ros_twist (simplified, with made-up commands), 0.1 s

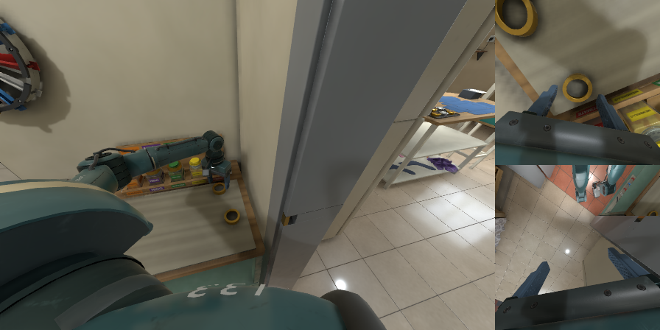R 348 -229 1291, 0 0 -100, 0 100 0, 110. L 482 387 871, -1 1 -100, -6 100 1, 73. Base. Head 29 40. Camera 104 41 1391, 67 36 -64, 48 -88 0

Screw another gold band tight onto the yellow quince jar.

right_twist: {linear: {x: 0.000, y: 0.000, z: 0.000}, angular: {x: 0.00, y: 0.00, z: 0.00}}
right_gripper: {position: 0.110}
left_twist: {linear: {x: -0.009, y: -0.006, z: -0.082}, angular: {x: 0.00, y: 0.00, z: 0.00}}
left_gripper: {position: 0.073}
cmd_vel: {linear: {x: 0.000, y: 0.000}, angular: {z: 0.00}}
head: {pan: 0.00, tilt: 0.00}
